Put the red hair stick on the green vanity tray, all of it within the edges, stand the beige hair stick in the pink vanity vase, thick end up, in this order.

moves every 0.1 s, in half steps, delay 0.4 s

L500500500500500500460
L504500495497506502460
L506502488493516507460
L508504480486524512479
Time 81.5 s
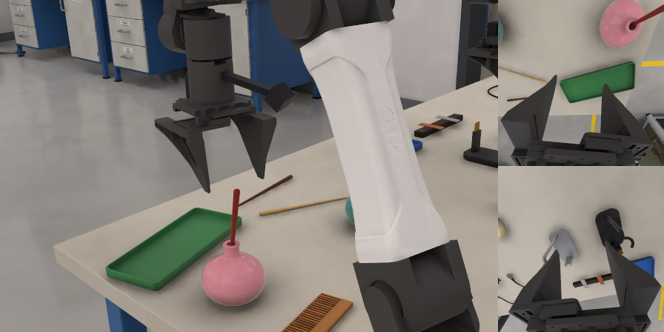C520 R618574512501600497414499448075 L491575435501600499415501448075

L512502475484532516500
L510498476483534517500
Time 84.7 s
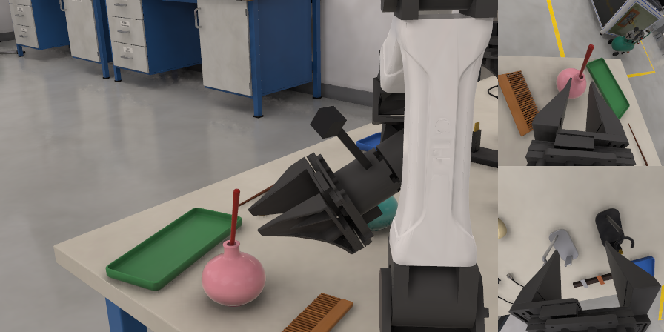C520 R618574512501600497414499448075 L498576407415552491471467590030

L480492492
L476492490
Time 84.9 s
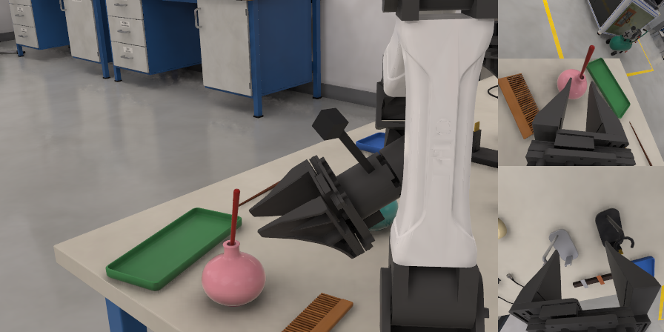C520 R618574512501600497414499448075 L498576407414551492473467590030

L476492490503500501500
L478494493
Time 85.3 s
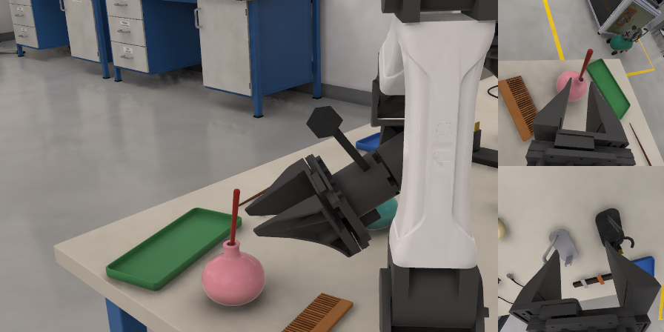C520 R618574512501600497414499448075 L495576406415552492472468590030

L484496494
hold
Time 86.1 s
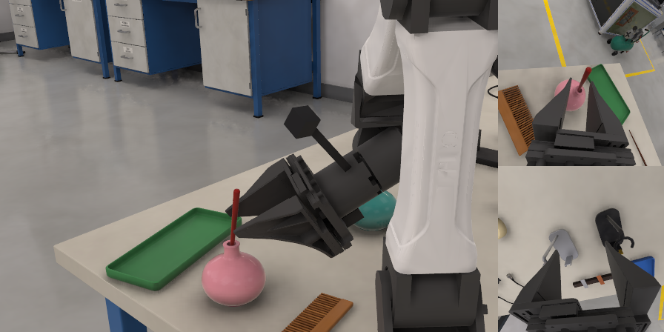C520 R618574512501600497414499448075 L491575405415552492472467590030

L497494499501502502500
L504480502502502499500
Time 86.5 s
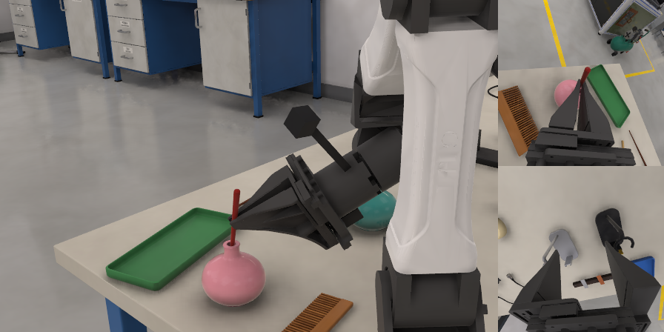C520 R618574512501600497414499448075 L491575405415552492472467590004

L511442498499502496500
L508432494499500496500
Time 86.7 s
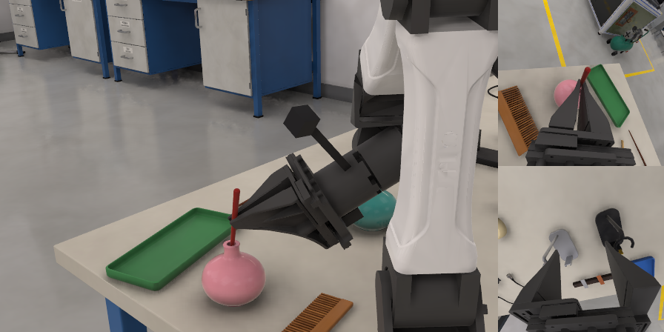C520 R618574512501600497414499448075 L491575405415552493472467590004

L509426492499500496500
L512430492503498491500
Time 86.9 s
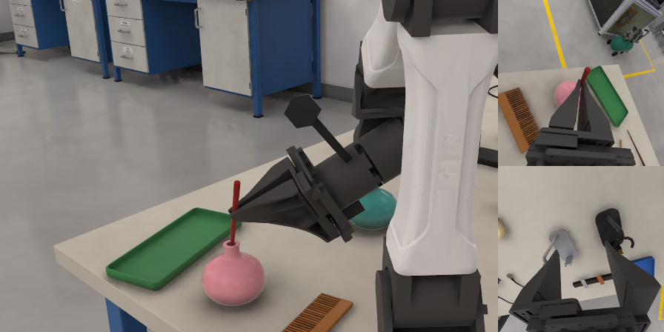C520 R618574512501600497414499448075 L492570404415553492472469591004

L513444491508496483500
L513466491512492472500
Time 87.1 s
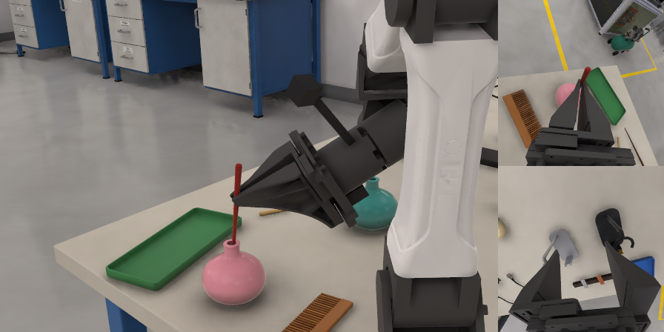C520 R618574512501600497414499448075 L492566404416553492472470591004

L513486491518490466500
L512504496520488462500
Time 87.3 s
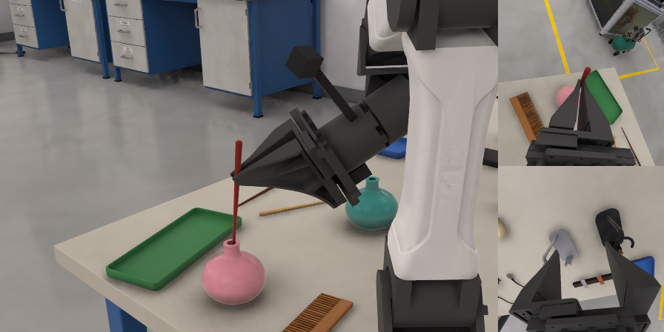C520 R618574512501600497414499448075 L493560403416554491472472592004

L507516503522488461500
L500530514523488462500
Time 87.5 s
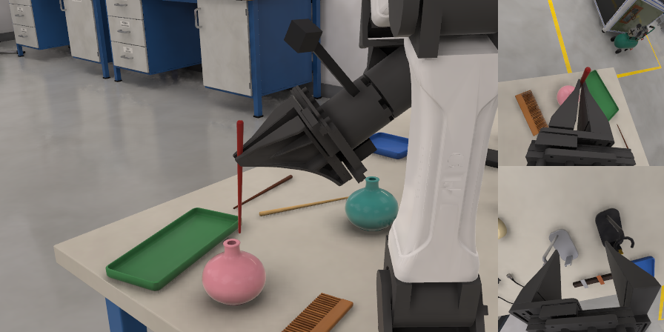C520 R618574512501600497414499448075 L494555402422561491467472590004

L493540522523488462500
L483554529521490464500
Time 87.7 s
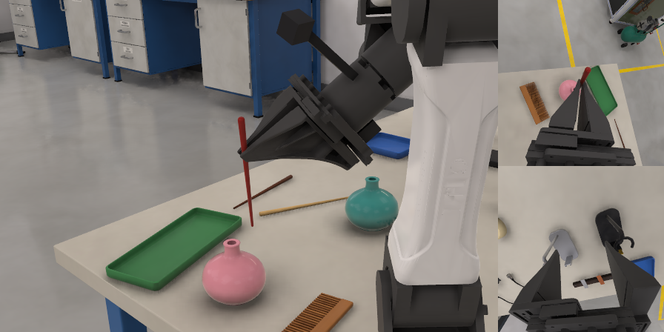C520 R618574512501600497414499448075 L495555402427568492463471588004

L474566537518490463500
L466564545518490463500
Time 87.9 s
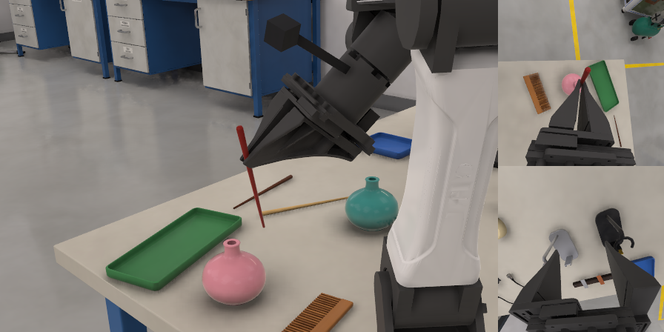C520 R618574512501600497414499448075 L496557402437577493455471585004

L461560549520490462500
L458550548521490464500
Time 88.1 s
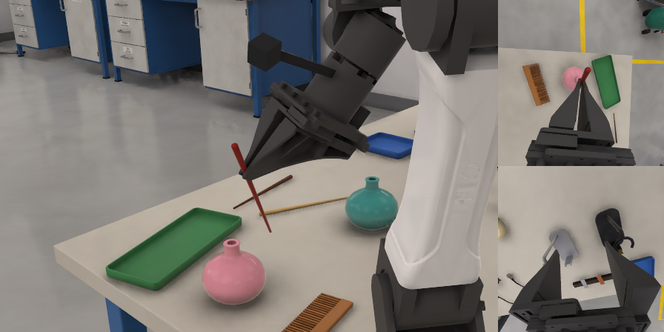C520 R618574512501600497414499448075 L495561403447584496448472581004

L459544550524490464500
L463540545524492464500
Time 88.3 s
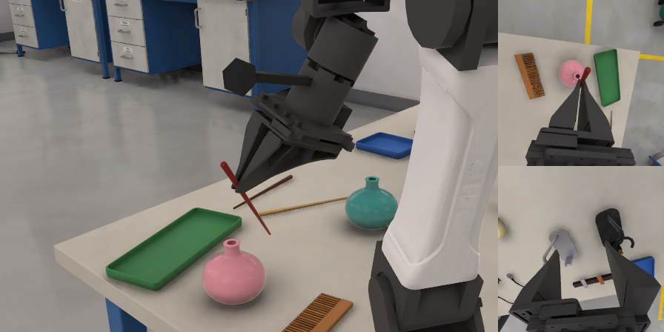C520 R618574512501600497414499448075 L492567407457590500443472577004

L465536541527492465500
L464528539528492466500
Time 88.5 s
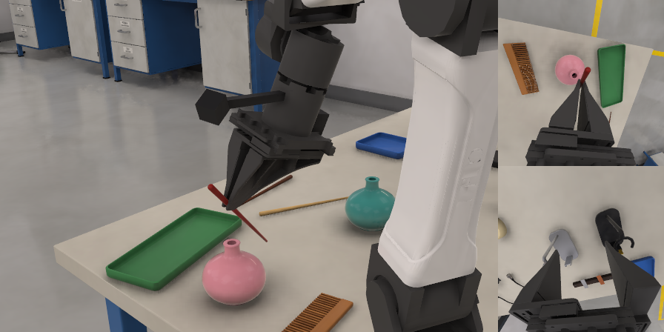C520 R618574512501600497414499448075 L489573411468595503437476574004

L462522541530492470500
L460516540531492471500
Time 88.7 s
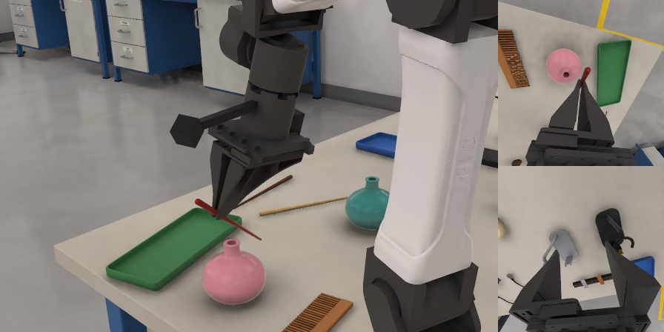C520 R618574512501600497414499448075 L486577415479597509432479570004

L457514539531492471500
L452516540528492471500
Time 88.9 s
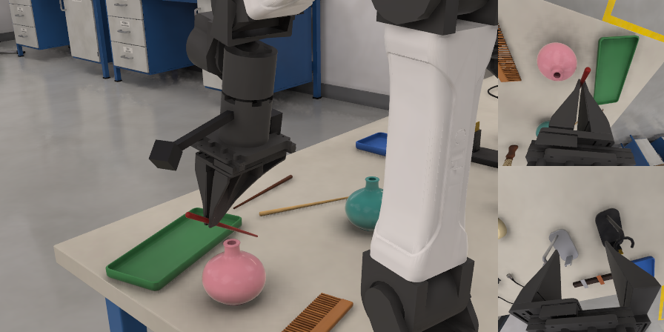C520 R618574512501600497414499448075 L483581418491598516427482567004

L449520542527490469500
L449526542524490469500
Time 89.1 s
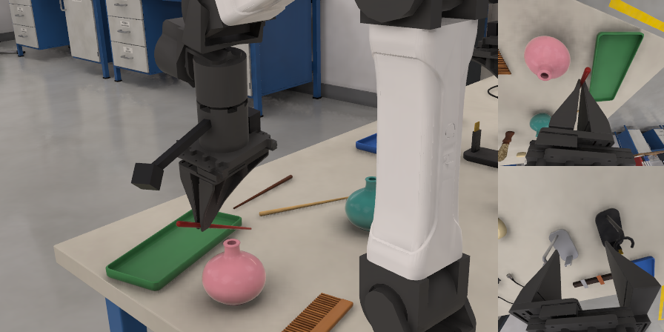C520 R618574512501600497414499448075 L481583421500597525424484563004

L452530540520490469500
L462534533513490474500
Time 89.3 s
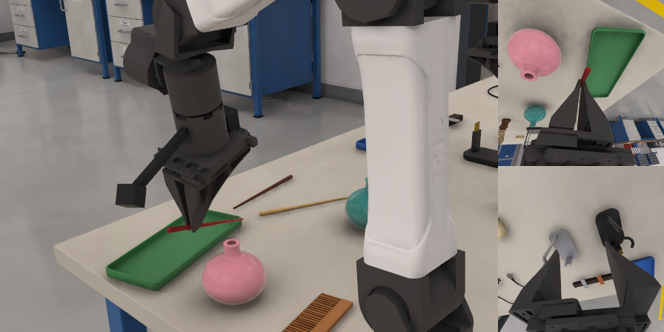C520 R618574512501600497414499448075 L477584424509594533421487559004

L471534525509492482500
L483524514505494487500
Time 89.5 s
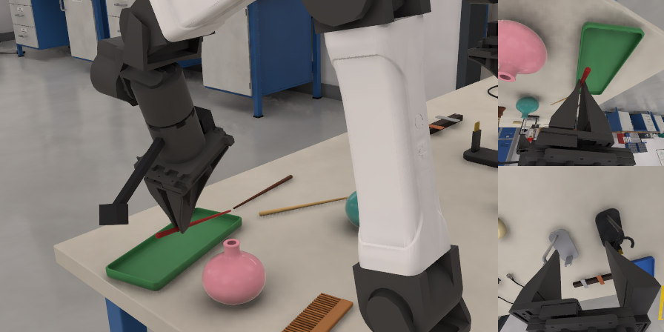C520 R618574512501600497414499448075 L473586428517589541417490556004

hold
hold
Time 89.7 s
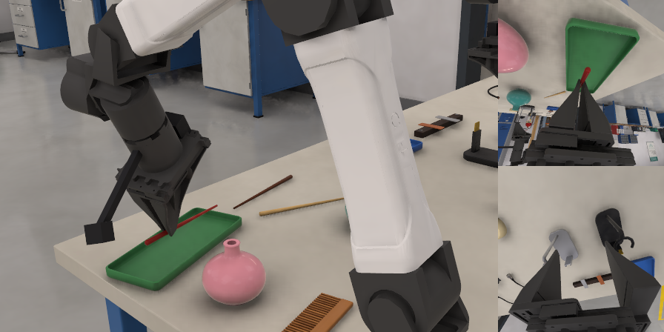C520 R618574512501600497414499448075 L469589432524585547415495552004

hold
L504514502497500499500
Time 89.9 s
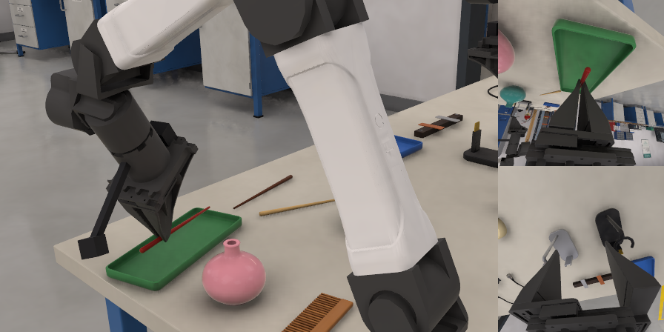C520 R618574512501600497414499448075 L467592434527583549414498551004

L511528502496500501500
L512534499
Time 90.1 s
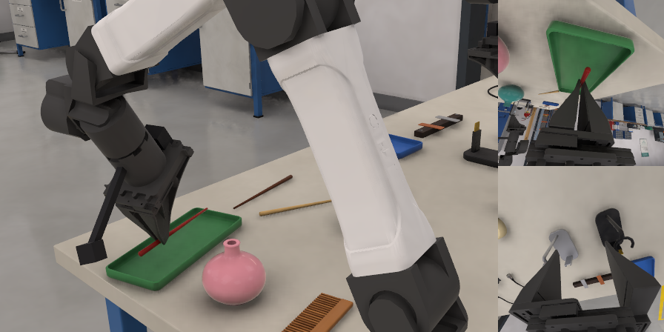C520 R618574512501600497414499448075 L466593434528582550414499550004

L515534497494498499500
hold
hold
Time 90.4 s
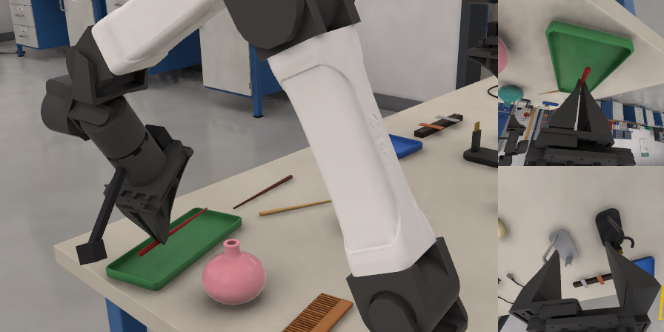C520 R618574512501600497414499448075 L467593435528582550414499551004

hold
L504508499497500499517
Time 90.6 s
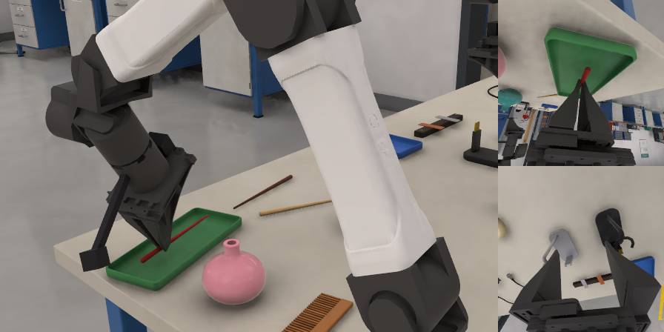C520 R618574512501600497414499448075 L468596435527583549413499550004

hold
hold
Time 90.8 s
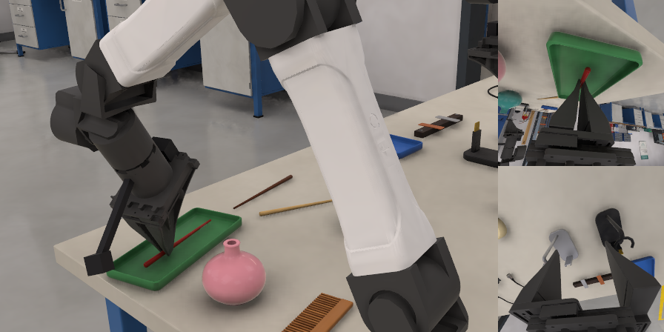C520 R618574512501600497414499448075 L468597434527583549413499550004

L502508499
hold
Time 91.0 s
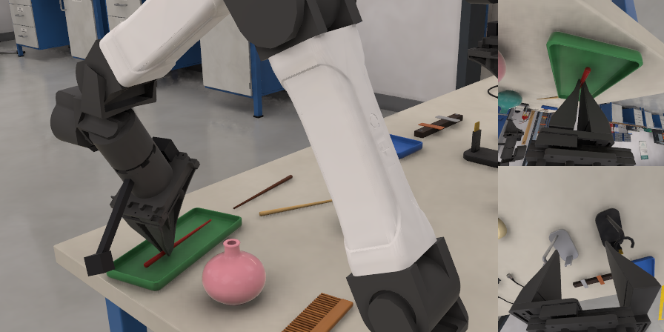C520 R618574512501600497414499448075 L468597434527583548413499550015

hold
L503476508499504503500
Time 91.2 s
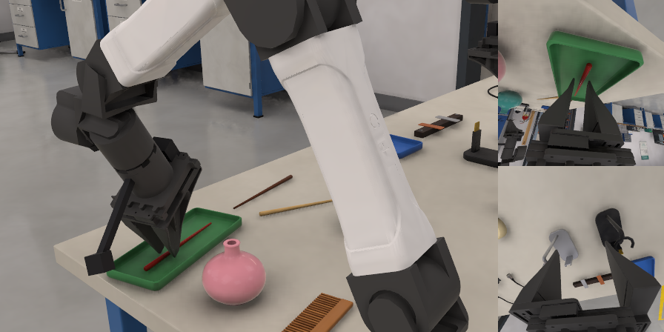C520 R618574512501600497414499448075 L468597435527583548413499550021

L506446520500508507500
L521434541497518514500
L538440562496526519500
L555464573490530521500
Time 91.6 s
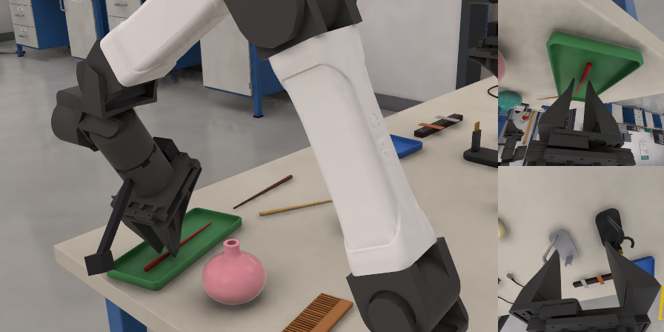C520 R618574512501600497414499448075 L468597435528583548414499551021

L569484576484528519500
L575498574483528517500
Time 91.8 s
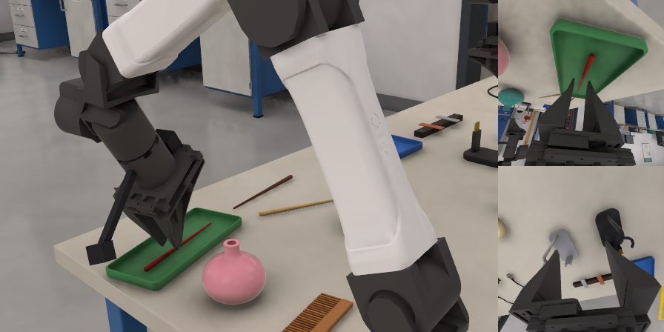C520 R618574512501600497414499448075 L470592437528584546416499554021

L578510570483530514500
L577516559485536513500
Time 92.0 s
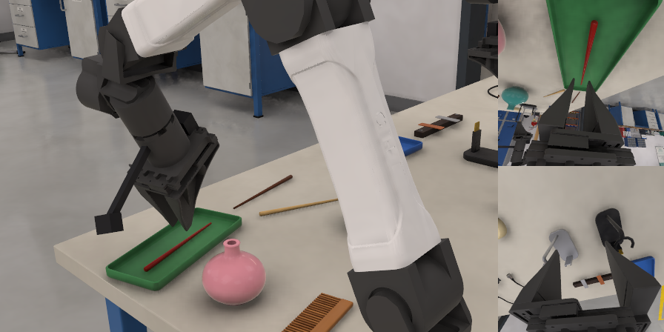C520 R617574512501600497414499448075 L476589444527587541422495562021

L577514552486538512500
L581506546486536515500
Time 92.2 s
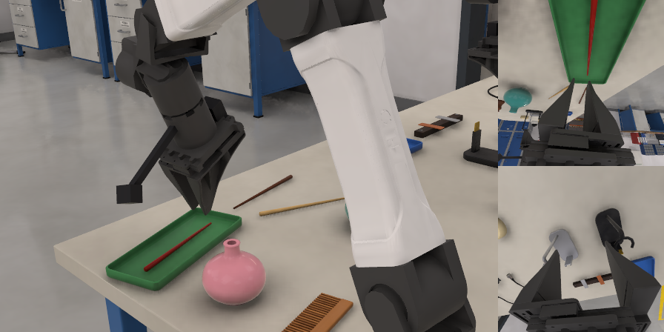C520 R618574512501600497414499448075 L481588449525590536427494568021

L585504546484530516500
L588510544484528516500
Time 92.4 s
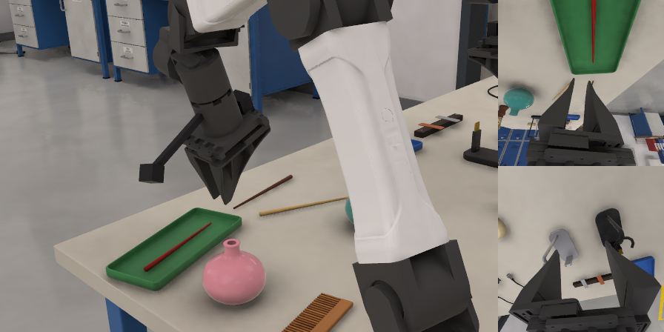C520 R618574512501600497414499449075 L490589457524593528437493577021

L583522540486526515500
L568530531486524512500
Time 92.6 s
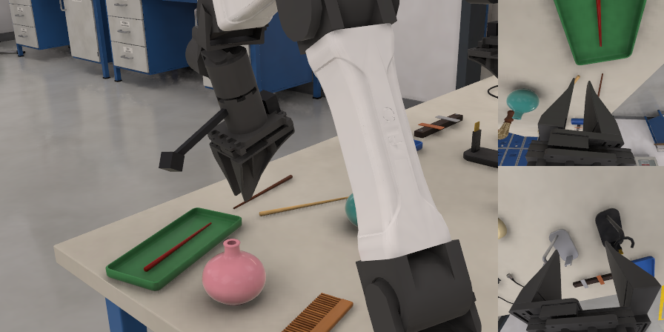C520 R618574512501600497414499448075 L495590460524594523444494583021

L552532523488520508500
L532522514
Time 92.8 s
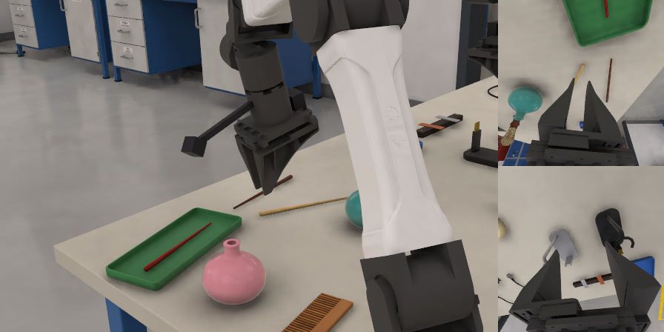C520 R617574512501600497414499448075 L505590466520597516454495589021

L515512507
hold
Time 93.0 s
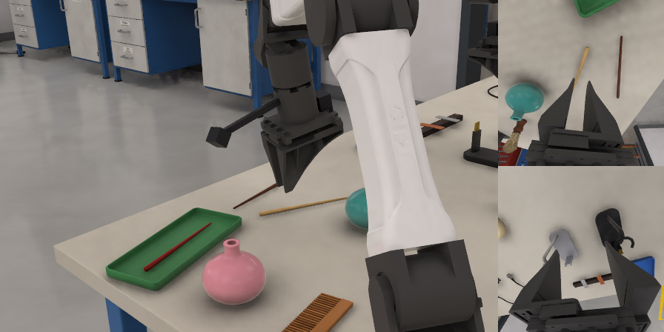C520 R618574512501600497414499448075 L512592469517598511462497592021

hold
L495512496497498499500
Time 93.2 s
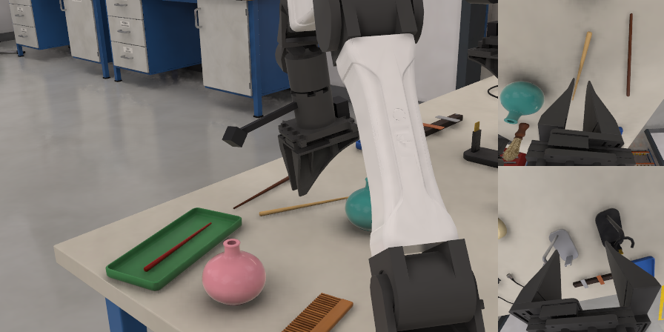C520 R618574512501600497414499448075 L515594470516598508465498594021

L492520491498494497500
L495532489
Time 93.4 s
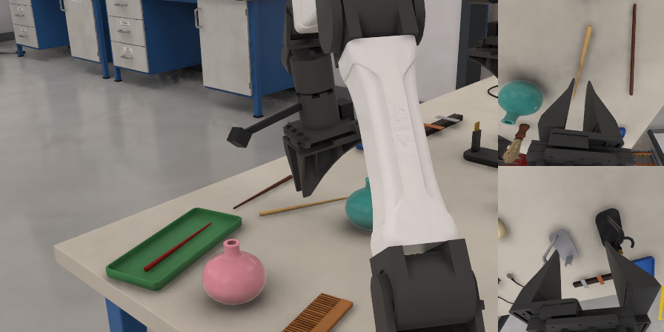C520 R618574512501600497414499448075 L516594470516598508466498594021

L497542485493496497500
L498538489
L497530495
hold
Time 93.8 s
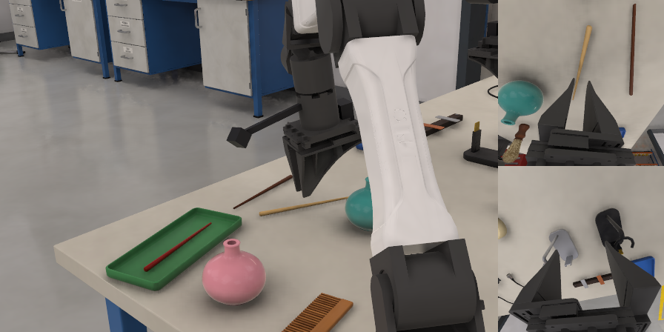C520 R618574512501600497414499448075 L516595470517598509465498594021

L498520494
hold
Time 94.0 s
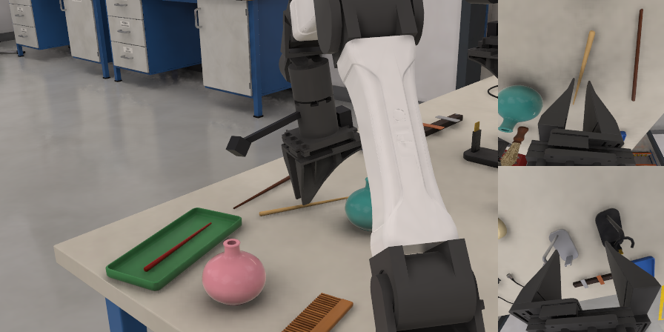C520 R618574512501600497414499448075 L516598469517598507465499594021

hold
L498520494497498499479
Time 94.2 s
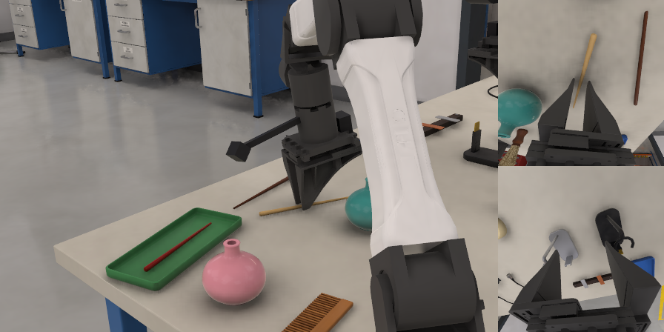C520 R618574512501600497414499448075 L515599469517598507465499594021

hold
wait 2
L500506493498494497500
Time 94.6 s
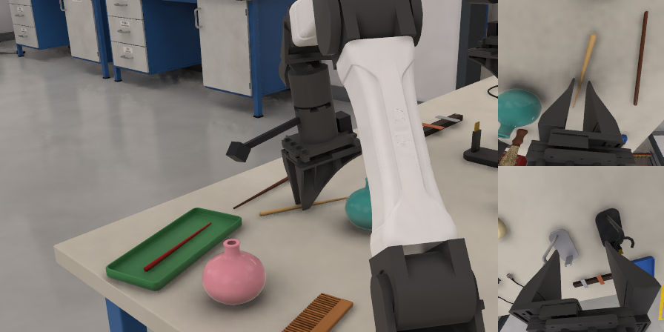C520 R618574512501600497414499448075 L515599470517598507465499594019

L502478492498488494500
L503464486496480491500
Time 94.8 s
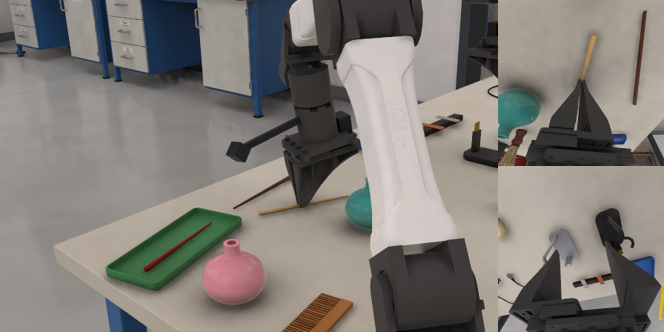C520 R618574512501600497414499448075 L515599470517598508465499594004

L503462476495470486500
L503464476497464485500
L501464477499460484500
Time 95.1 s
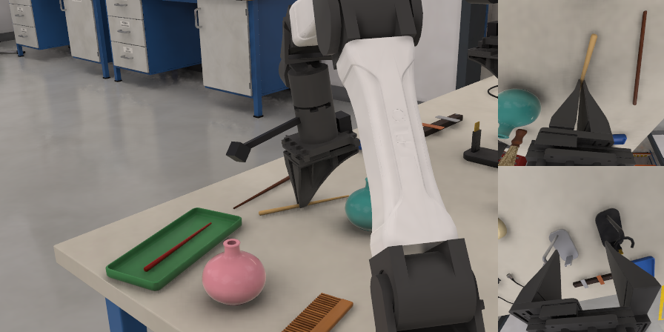C520 R618574512501600497414499448075 L515599469517598508463499593004

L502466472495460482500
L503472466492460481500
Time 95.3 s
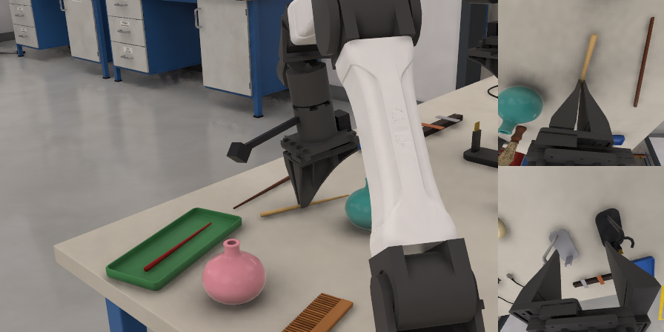C520 R618574512501600497414499448075 L516598467520598505458504590004

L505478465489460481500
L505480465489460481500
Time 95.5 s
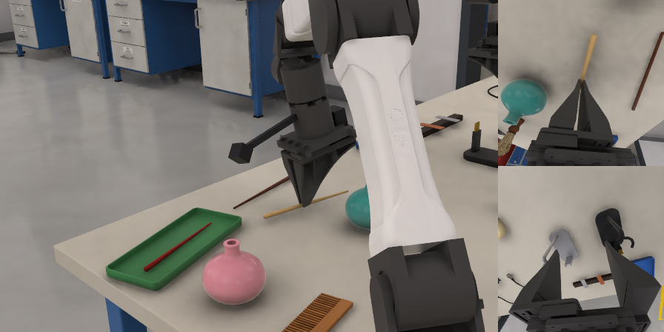C520 R618574512501600497414499448075 L516596465524597506448508585005

L505478465490460478500
L503478466490460478500
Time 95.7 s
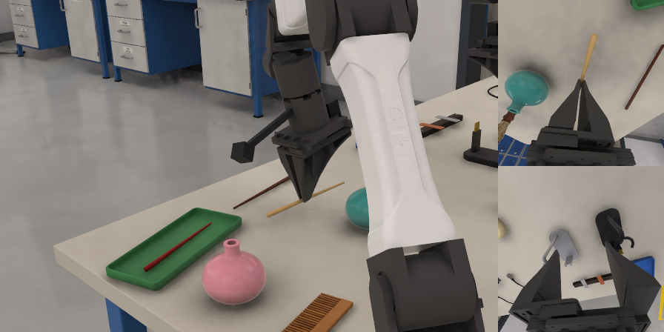C520 R618574512501600497414499448075 L516593463528596508438512577004

L503480469490462478500
L505482468490462478500
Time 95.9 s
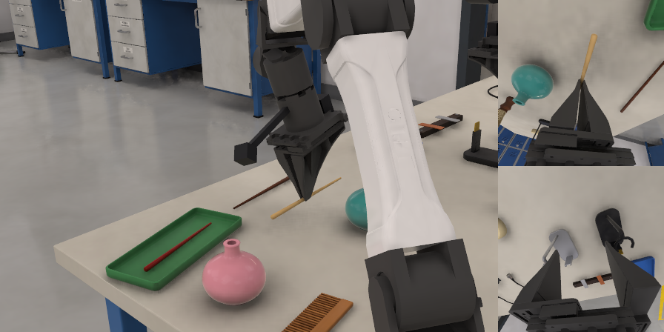C520 R618574512501600497414499448075 L516592461532595508432517571004

L506482467490462478500
L505482468487462477500
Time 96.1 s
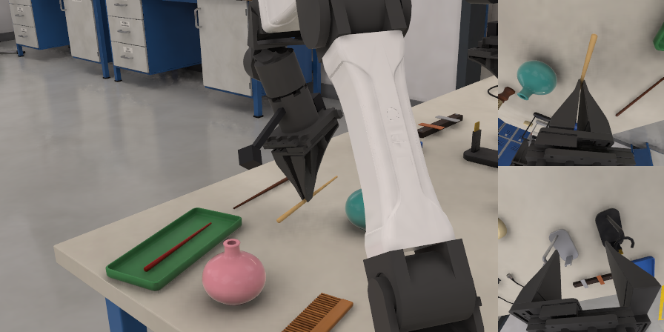C520 R618574512501600497414499448075 L517591458536593508425524561004

L503482469489462476500
L501480470489462476500
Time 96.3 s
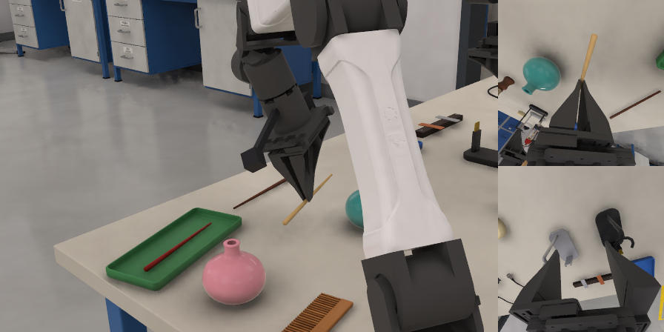C520 R618574512501600497414499448075 L516590455541591510420531551004

L501480470490464478500
L500480476490464478500
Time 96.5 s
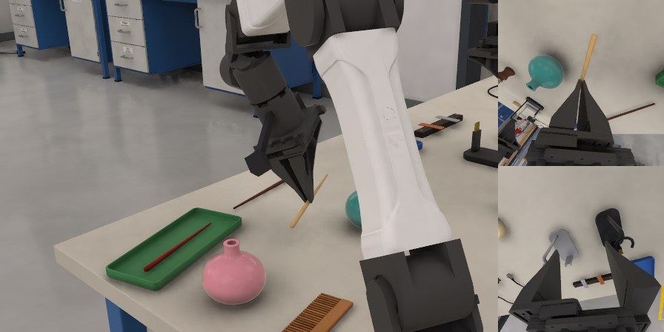C520 R618574512501600497414499448075 L517589452546588512417538540004

L500482476489464476500
L499480477489462476500
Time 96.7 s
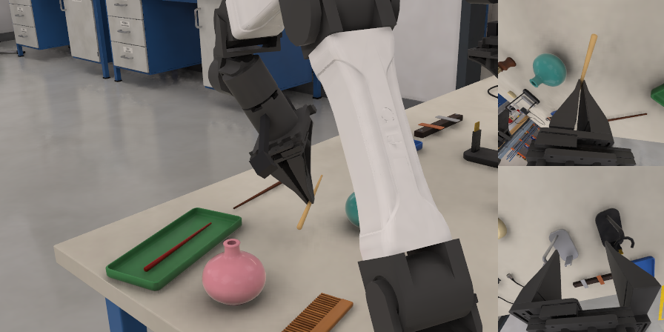C520 R618574512501600497414499448075 L517589450551585513416546528004

L499478477489462476500
L497476478489462476500
